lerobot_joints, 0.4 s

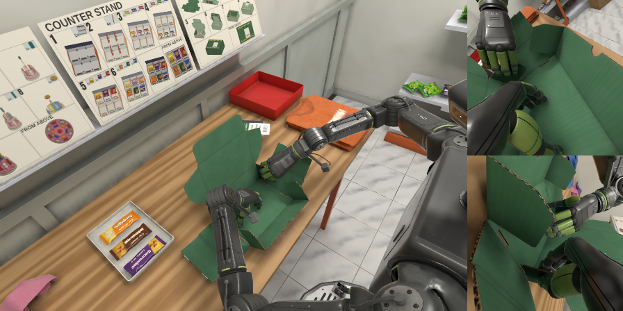R joints 68 51 -86 109 59 -32 -35, 520 -115 52, 62 -2 -78, 3 100 0, 0, tips 12 40 124, 22 52 125, 5 53 125, -12 53 121, -28 51 109. L joints 49 24 -49 83 78 -78 -49, 485 49 16, 0 -1 -100, 1 100 -1, 80, tips 15 1 124, 21 -92 125, 5 -96 125, -13 -94 122, -28 -96 106. Torso joints 379. Base. Camera 154 459 816, 49 -53 -70, -77 -64 -6
{"right_j1.pos": 68.0, "right_j2.pos": 50.7, "right_j3.pos": -85.5, "right_j4.pos": 108.6, "right_j5.pos": 58.9, "right_j6.pos": -32.5, "right_j7.pos": -35.2, "right_grip.pos": 0, "right_thumb_x.pos": 11.7, "right_thumb_y.pos": 39.9, "right_thumb_z.pos": 123.8, "right_index_x.pos": 22.2, "right_index_y.pos": 51.9, "right_index_z.pos": 125.0, "right_middle_x.pos": 4.6, "right_middle_y.pos": 53.2, "right_middle_z.pos": 124.9, "right_ring_x.pos": -12.2, "right_ring_y.pos": 53.0, "right_ring_z.pos": 121.5, "right_little_x.pos": -27.5, "right_little_y.pos": 50.5, "right_little_z.pos": 109.2, "left_j1.pos": 49.4, "left_j2.pos": 23.6, "left_j3.pos": -48.8, "left_j4.pos": 83.3, "left_j5.pos": 78.0, "left_j6.pos": -78.4, "left_j7.pos": -49.1, "left_grip.pos": 83, "left_thumb_x.pos": 14.6, "left_thumb_y.pos": 0.9, "left_thumb_z.pos": 124.0, "left_index_x.pos": 21.4, "left_index_y.pos": -92.4, "left_index_z.pos": 125.5, "left_middle_x.pos": 4.8, "left_middle_y.pos": -95.8, "left_middle_z.pos": 124.5, "left_ring_x.pos": -12.5, "left_ring_y.pos": -94.4, "left_ring_z.pos": 121.7, "left_little_x.pos": -27.7, "left_little_y.pos": -95.5, "left_little_z.pos": 106.3, "t1.pos": 379.1, "forward.pos": 0.0, "left.pos": 0.0, "turn_left.pos": 0.0}

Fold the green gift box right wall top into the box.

{"right_j1.pos": 67.7, "right_j2.pos": 50.5, "right_j3.pos": -85.9, "right_j4.pos": 107.9, "right_j5.pos": 59.5, "right_j6.pos": -32.5, "right_j7.pos": -35.4, "right_grip.pos": 0, "right_thumb_x.pos": 22.5, "right_thumb_y.pos": 64.9, "right_thumb_z.pos": 112.8, "right_index_x.pos": 20.3, "right_index_y.pos": 39.3, "right_index_z.pos": 119.2, "right_middle_x.pos": 4.7, "right_middle_y.pos": 49.2, "right_middle_z.pos": 123.2, "right_ring_x.pos": -12.0, "right_ring_y.pos": 49.2, "right_ring_z.pos": 118.8, "right_little_x.pos": -27.0, "right_little_y.pos": 50.9, "right_little_z.pos": 109.1, "left_j1.pos": 48.6, "left_j2.pos": 23.6, "left_j3.pos": -49.3, "left_j4.pos": 82.2, "left_j5.pos": 77.4, "left_j6.pos": -77.9, "left_j7.pos": -49.8, "left_grip.pos": 82, "left_thumb_x.pos": 15.2, "left_thumb_y.pos": -0.7, "left_thumb_z.pos": 124.4, "left_index_x.pos": 21.4, "left_index_y.pos": -93.2, "left_index_z.pos": 125.3, "left_middle_x.pos": 3.9, "left_middle_y.pos": -94.1, "left_middle_z.pos": 125.5, "left_ring_x.pos": -12.5, "left_ring_y.pos": -94.6, "left_ring_z.pos": 121.7, "left_little_x.pos": -27.6, "left_little_y.pos": -95.6, "left_little_z.pos": 106.3, "t1.pos": 378.5, "forward.pos": 0.0, "left.pos": 0.0, "turn_left.pos": 0.0}
